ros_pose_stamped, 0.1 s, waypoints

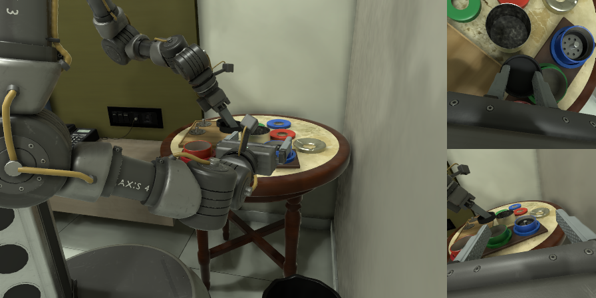R 395 -105 270, 72 69 0, 69 -72 0, 110. L 435 142 231, 50 -4 -87, -9 -100 0, 40. Base. Camera 56 -697 532, 36 85 -38, 91 -40 -4
right_pose: {position: {x: 0.3949, y: -0.1047, z: 0.2695}, orientation: {x: -0.656, y: -0.263, z: -0.657, w: 0.263}}
right_gripper: {position: 0.1100}
left_pose: {position: {x: 0.4350, y: 0.1420, z: 0.2312}, orientation: {x: 0.965, y: -0.043, z: 0.258, w: 0.009}}
left_gripper: {position: 0.0395}
base: {forward: 0.0000, left: 0.0000, turn_left: 0.000}

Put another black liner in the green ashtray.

right_pose: {position: {x: 0.3951, y: -0.1041, z: 0.2690}, orientation: {x: -0.659, y: -0.261, z: -0.655, w: 0.262}}
left_pose: {position: {x: 0.4241, y: 0.0948, z: 0.2301}, orientation: {x: 0.961, y: -0.102, z: 0.257, w: 0.025}}
left_gripper: {position: 0.0450}
base: {forward: 0.0000, left: 0.0000, turn_left: 0.001}
